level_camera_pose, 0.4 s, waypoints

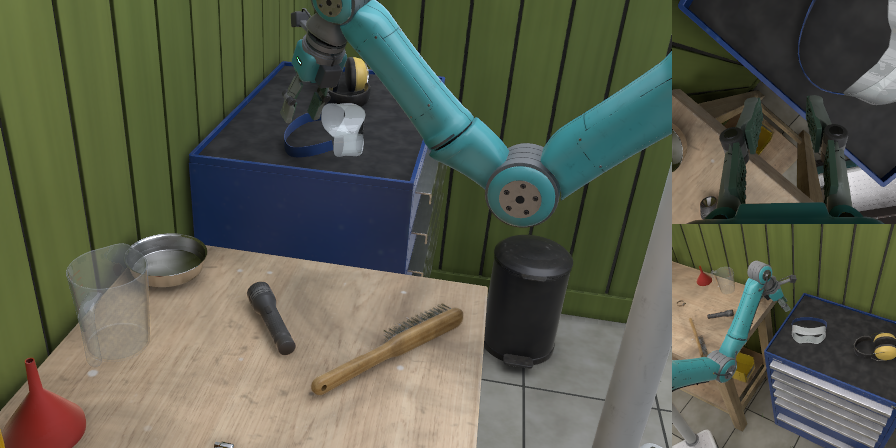R -45 439 1172, -26 91 32, 86 7 51, 40. Camera 626, 2 49 87, 100 -3 0
R489610543474591532586507551040

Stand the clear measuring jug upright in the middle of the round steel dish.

R472613510476593528589510546040
